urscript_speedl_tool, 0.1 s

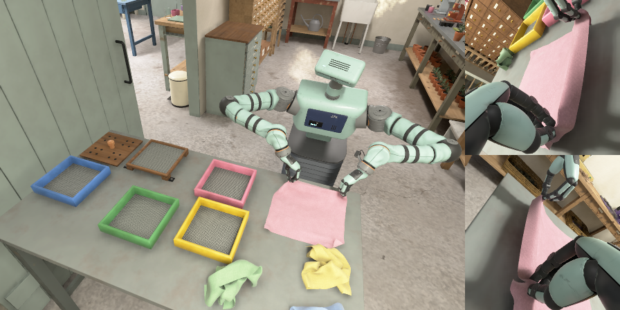R 282 792 829, -1 100 -6, 74 -3 -67, 0, tips 12 33 103, 17 44 105, 4 45 104. L 489 793 756, -3 100 -6, 87 5 49, 0, tips 13 -37 102, 18 -47 105, 3 -45 104. Base. Camera 858, 3 63 77, 100 -4 0

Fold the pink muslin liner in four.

speedl(in_tool([0.087, -0.040, 0.061, 0.08, 0.17, -0.14]), a=5) # right
rq_move(255) # right
set_thumb([0.000, 0.000, 0.000]) # right
set_index([0.000, 0.000, 0.000]) # right
set_middle([0.000, 0.000, 0.000]) # right
speedl(in_tool([0.065, 0.072, 0.075, -0.18, 0.05, 0.00]), a=5) # left
rq_move(255) # left
set_thumb([0.000, 0.000, 0.000]) # left
set_index([0.000, 0.000, 0.000]) # left
set_middle([0.000, 0.000, 0.000]) # left
set_base([0.000, 0.000, 0.00])
